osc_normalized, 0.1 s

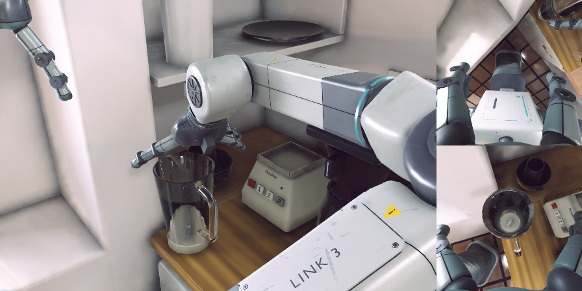R 577 -208 228, 54 33 -78, 52 -86 0, 126, tips 0 -101 126, 12 102 129, -12 102 129. L 415 3 411, 0 0 -100, 0 -100 0, 126, tips 0 75 145, 12 -74 147, -12 -74 147. Camera -118 -376 611, 88 14 -46, 14 -99 -3

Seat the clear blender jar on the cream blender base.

[0.009, 0.007, -0.023, 0.000, 0.000, 0.000, -1.00, 0.000, 0.014, 0.014, 0.000, -0.017, 0.010, 0.000, -0.017, 0.010, 0.000, 0.000, 0.000, 0.000, 0.000, 0.000, -1.00, 0.000, 0.000, 0.000, 0.000, 0.000, 0.000, 0.000, 0.000, 0.000]
